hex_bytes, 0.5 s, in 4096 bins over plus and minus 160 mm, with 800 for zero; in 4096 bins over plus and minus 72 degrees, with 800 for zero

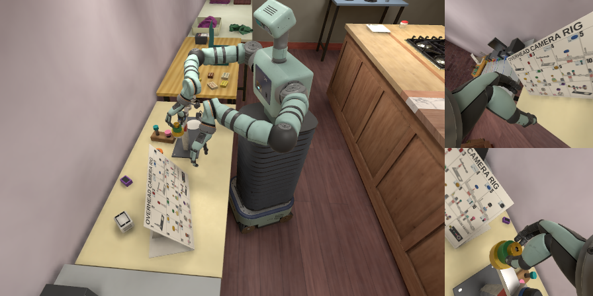R -228 723 903, 0 100 0, -94 0 -35, 33, tips 13 17 104, 18 62 105, 3 63 105. L -94 693 648, 7 100 -3, 56 -1 83, 59, tips 13 -3 105, 18 -75 105, 3 -75 106. Base. Camera 1762, -1 70 71, 100 1 0

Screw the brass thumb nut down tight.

7E97EF8097F97F621B9448008008008008008008008008008078067FD80080080042F800800800800800800800800800800800800
